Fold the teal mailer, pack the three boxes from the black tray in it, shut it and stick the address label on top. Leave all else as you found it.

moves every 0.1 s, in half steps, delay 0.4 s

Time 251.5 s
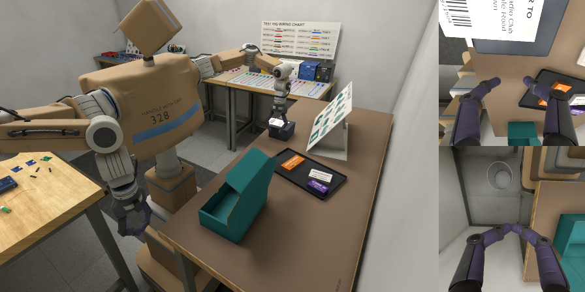C533 R439634352500600500559500581000t500493643i500504644e390548341 L569657523488597479586499449040t500528646i500472646e536567566

Rt500496501i500504502
R497498501
Ri500502501
Rt500511495i500485492
Rt500522488i500470479
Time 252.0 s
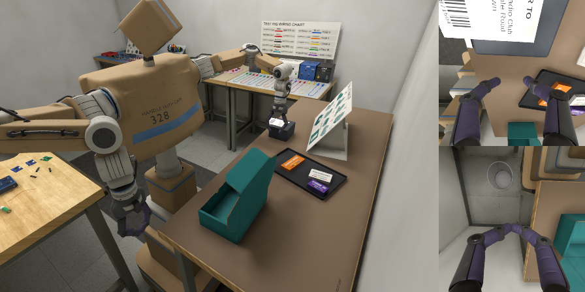C533 R439634351500600500559500581000t500492643i500505644e389549341 L569657523488597479586499449040t500528646i500472646e536567566

Rt500525484i500466473
Rt500520487i500471478
Rt500513492i500479486 B500500496
Rt500507496i500487493 B501501483
Rt500500499i500496498 B501501466
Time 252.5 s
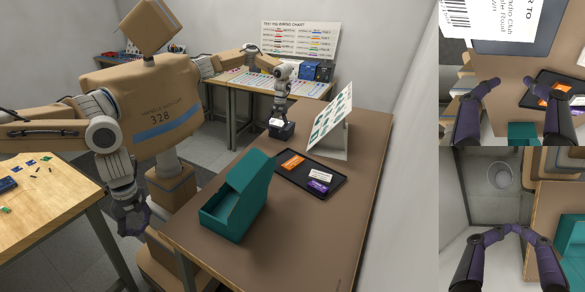C533 R439634351500600500559500581000t500493642i500504643e389548341 L569657523488597479586499449040t500528646i500472646e536567566

Rt500495502i500504503 B502502450
Ri500505502 B503502438
Ri500504502 B503503431
Rt500510495i500486492 B503502431
Rt500522488i500469480 B502502438
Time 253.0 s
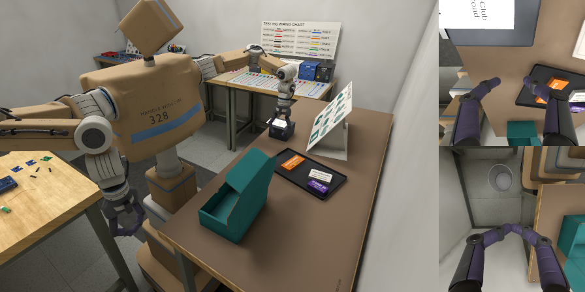C533 R432634351500600500564500577000t500492642i500505643e384548343 L573657514487597480583499444040t500528646i500472646e541567561

Rt500525484i500466473 B502502449
Rt500518490i500474482 B501502466
Rt500511494i500482489 L497496501500500500500 B501501484
Rt500504498i500491496
Rt500498501i500500501
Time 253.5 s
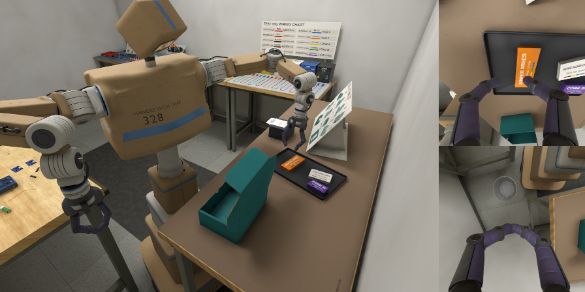C533 R407634354500600500580500560000t500494642i500504643e358549357 L581657481483597483568500427040t500528646i500472646e560567534

Rt500495502i500504503
Rt500496501i500504502
Rt500502498i500496497
Rt500516492i500478486
Rt500526485i500466474
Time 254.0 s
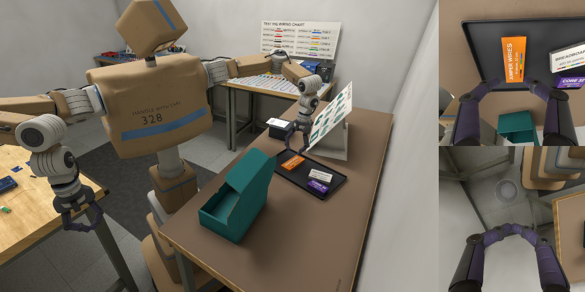C533 R402634355500600500582500557000t500491643i500506645e352548362 L581657474482597484564500424040t500528646i500472646e565567526

Rt500521487i500471478
Rt500514492i500478486
Rt500507496i500487493
Rt500501499i500496498
Rt500495502i500505503
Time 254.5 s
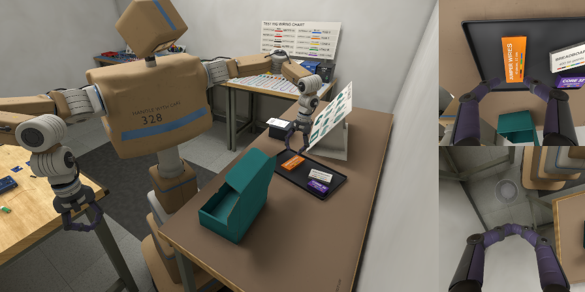C533 R403634355500600500582500557000t500494641i500504643e352548362 L581657474482597484565500424040t500528646i500472646e565567526

Rt500495502
hold
Rt500511495i500484491
Rt500523487i500468478
Rt500525485i500466474
Rt500517490i500475483
Rt500510494i500483490
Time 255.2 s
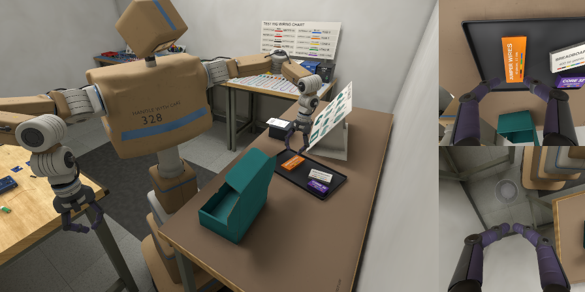C533 R403634355500600500582500557002t500489643i500508645e352548362 L581657474482597484565500424040t500528646i500472646e565567526

Rt500504498i500492496
Rt500497501i500501501
Rt500495502i500505503
hold
Rt500503499i500496498
Rt500516493i500478487
Rt500526485i500465474
Rt500521487i500470478
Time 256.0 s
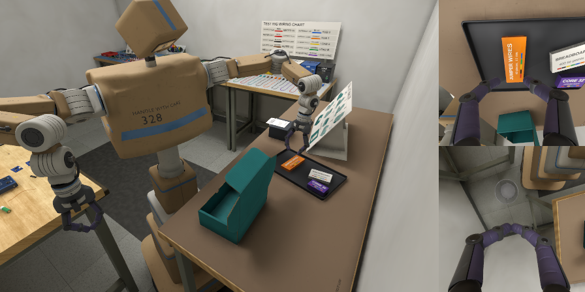C533 R403634355500600500582500557000t500490643i500506645e352548362 L581657474482597484565500424040t500528646i500472646e564567526

Rt500514492i500478486
Rt500507496i500486493
Rt500501499i500495498
Rt500495501i500504502
Rt500496501i500504502
hold
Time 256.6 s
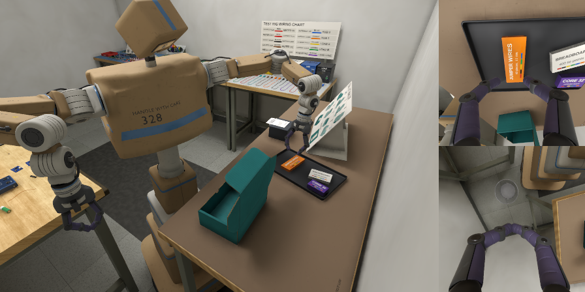C533 R403634355500600500582500557000t500494642i500505643e352548362 L581657474482597484565500424040t500528646i500472646e564567526

Rt500511495i500484491
Rt500523488i500468478
Rt500525485i500466474
Rt500517490i500475482
Rt500510495i500482490
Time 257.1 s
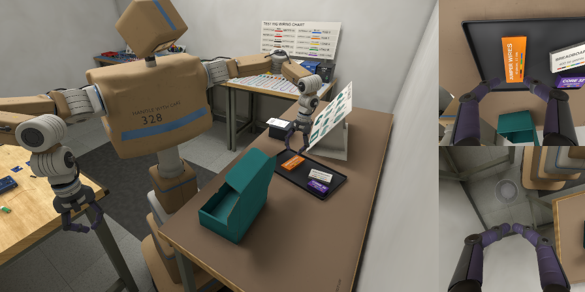C533 R403634355500600500582500557000t500492642i500505644e352548362 L581657474482597484565500424040t500528646i500472646e564567526

Rt500503498i500491496
Rt500497501i500501501
Rt500495501i500504502
Rt500496501
Rt500505499i500493497
Rt500518492i500476485
Rt500527484i500464472
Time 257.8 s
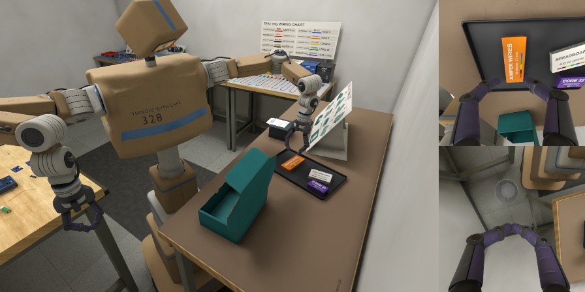C533 R403634355500600500582500557000t500492642i500505644e352548362 L581657474482597484565500424040t500528646i500472646e564567526

Rt500521487i500470478
Rt500514492i500478486
Rt500507496i500486493
Rt500501499i500495498
Rt500495502i500504502
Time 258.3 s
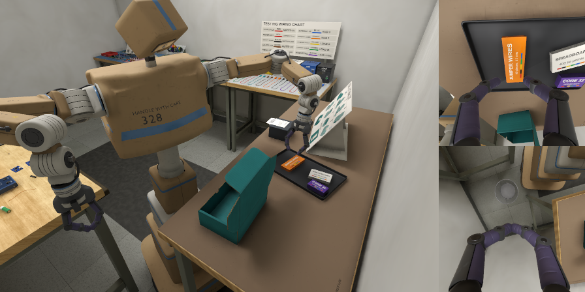C533 R403634355500600500582500557000t500495642i500504643e352548362 L581657474482597484565500424040t500528646i500472646e564567526

hold
Rt500497501
Rt500509495i500487493 L498500499t500511500i500489500
Rt500521489i500471481 L498510499t500517500i500483500
Rt500525484i500466473 L499518497
Rt500519489i500473481 L499520497
Rt500511493i500481488 L499520497500502500500
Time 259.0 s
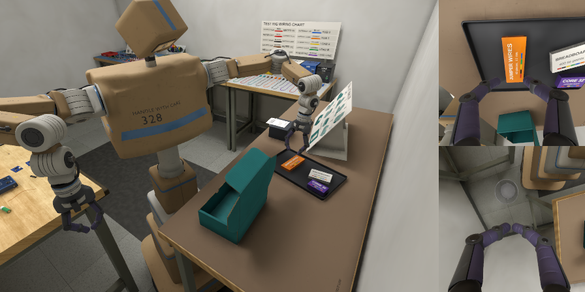C533 R403634355500600500582500557002t500489644i500508645e352548362 L581657474482597484565500424040t500528646i500472646e564567526

Rt500505497i500490495 L499520497
Rt500498500i500499500 L499526497e505514485
Rt500495502i500504503 L499538497e507524483
Ri500504502 L499544497e504526482
Rt500501499i500498499 L498540499
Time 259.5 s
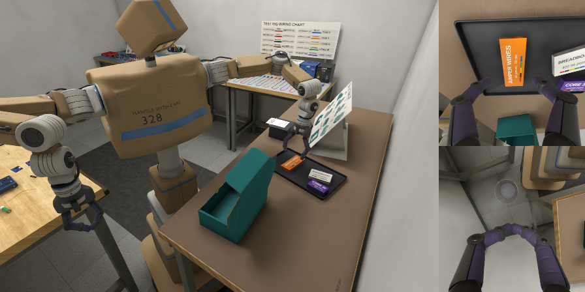C533 R403634355500600500582500557000t500494642i500504643e352548362 L582662473481597485564500423073t500545646i500456646e565569523

Rt500515492i500480487 L498528499
Rt500525486i500466475 L498512499
Ri500470477
Rt500515492i500478486
Rt500508496i500486492
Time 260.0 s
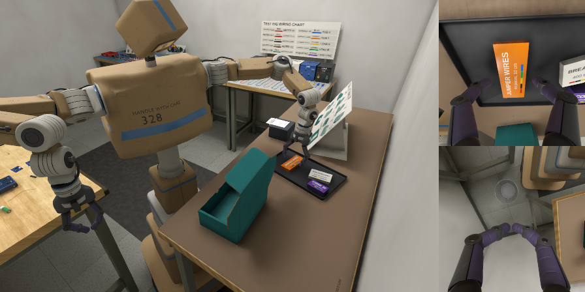C533 R403634355500600500582500557001t500489643i500507645e352549362 L582671473481597485564500423074t500545646i500455646e566573520

Rt500501499i500495498
Rt500495502i500504503
Rt500495502 Li500499501
hold
Rt500510495i500486492
Rt500522488i500470479
Rt500525484i500466473
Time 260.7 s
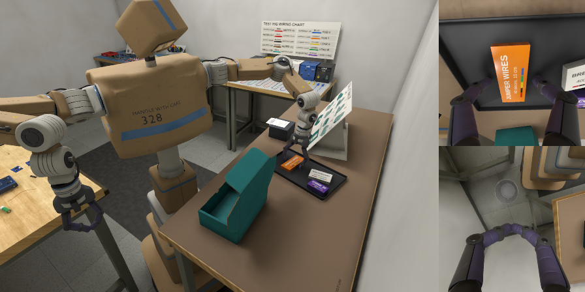C533 R402634355500600500582500557000t500492642i500506644e352548362 L582673472481597485564500423074t500545646i500455646e566574519

Rt500518490i500474482
Rt500511494i500482489 Li500499500
Rt500504498i500491496
Rt500497501i500500501
Rt500495502i500505503
